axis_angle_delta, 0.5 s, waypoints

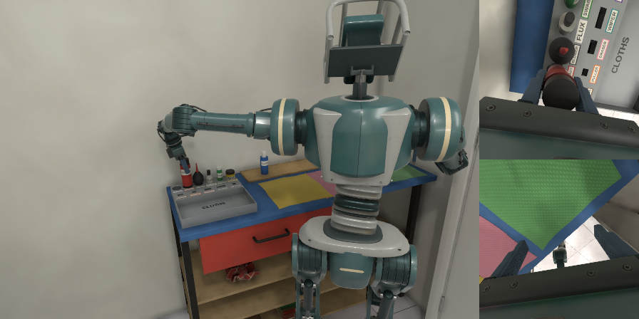R 530 -221 102, 0 0 -100, 0 -100 0, 110. L 249 679 126, 14 -22 -97, -83 -55 0, 45. Base. Camera -948 68 685, 89 27 -37, 27 -96 -6

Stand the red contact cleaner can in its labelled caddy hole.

right position: 0.0 0.0 0.0
left position: 0.3 0.1 -1.1; rotation: 0.70 0.69 -0.21 0.1; gripper: 4.0
base: 0.0 0.0 0.0
